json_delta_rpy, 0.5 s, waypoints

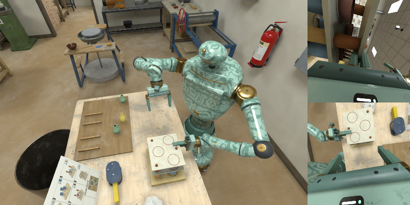R 491 -73 1152, 21 36 -91, 85 -52 -1, 110. L 518 76 937, 79 -61 1, -1 0 100, 9. Base. Camera 950 353 1828, -49 -50 -72, -70 71 -3

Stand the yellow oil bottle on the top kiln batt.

{"right": {"position": {"x": 0.2, "y": 0.3, "z": 0.0}}, "left": {"position": {"x": 0.2, "y": 0.3, "z": 0.7}, "rotation": {"roll": -0.3, "pitch": 0.2, "yaw": 0.0}, "grip": 0.22}, "base": {"forward": 0.2, "left": 0.0, "turn_left": 0.0}}
